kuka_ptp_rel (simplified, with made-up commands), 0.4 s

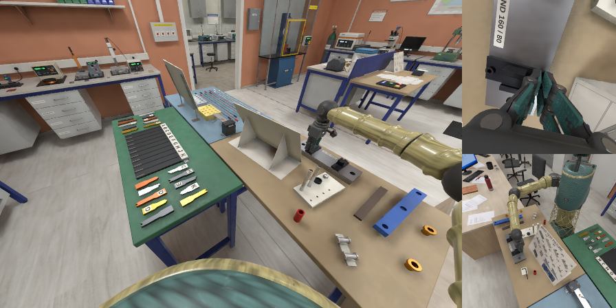R joints 93 31 84 71 94 86 -13, 926 -182 64, 0 1 -100, -79 61 0, 6. Torso joints 605. Base. Camera 130 26 612, 72 24 -65, 32 -95 0

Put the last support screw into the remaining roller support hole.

PTP_REL {A1 -0.05, A2 0.01, A3 0.01, A4 0.02, A5 0.03, A6 -0.07, A7 0.00}
GRIP(20.6)
